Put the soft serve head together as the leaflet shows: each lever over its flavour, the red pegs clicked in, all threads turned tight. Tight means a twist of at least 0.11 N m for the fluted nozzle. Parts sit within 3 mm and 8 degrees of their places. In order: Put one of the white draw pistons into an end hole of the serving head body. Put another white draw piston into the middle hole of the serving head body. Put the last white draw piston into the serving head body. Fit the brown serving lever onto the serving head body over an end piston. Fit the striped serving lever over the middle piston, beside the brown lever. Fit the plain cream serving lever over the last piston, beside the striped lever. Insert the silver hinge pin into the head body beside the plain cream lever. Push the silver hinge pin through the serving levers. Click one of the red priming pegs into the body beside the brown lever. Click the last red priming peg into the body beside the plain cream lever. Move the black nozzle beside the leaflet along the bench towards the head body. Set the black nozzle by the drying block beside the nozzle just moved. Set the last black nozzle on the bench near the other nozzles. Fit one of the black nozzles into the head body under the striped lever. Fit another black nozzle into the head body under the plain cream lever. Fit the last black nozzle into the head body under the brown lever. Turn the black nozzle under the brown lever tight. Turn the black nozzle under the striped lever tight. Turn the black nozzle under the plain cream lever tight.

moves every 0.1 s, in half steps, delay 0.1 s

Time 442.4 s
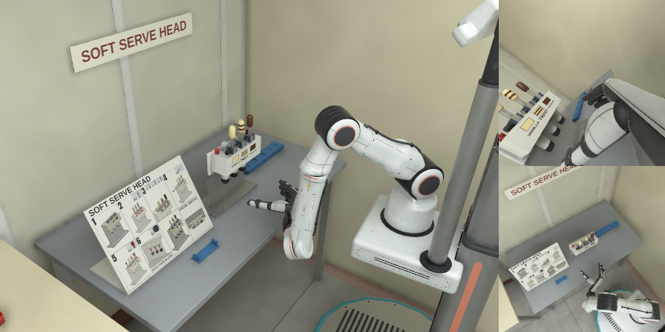C532 R523744591431509571572500570136t521484675i530649677m505649678r483650673l460646647e563643528

done
